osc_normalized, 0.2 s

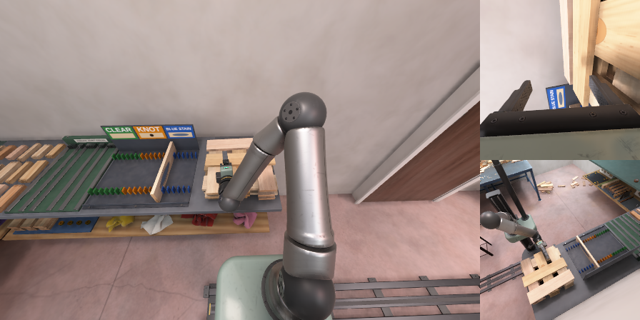R 503 198 172, 97 10 -21, -21 -2 -98, 96. Base. Camera 12 148 738, 67 -2 -74, -3 -100 0

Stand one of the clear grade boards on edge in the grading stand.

[-0.010, -0.025, -0.006, -0.002, -0.030, -0.084, -0.74, 0.000, 0.000, 0.000]
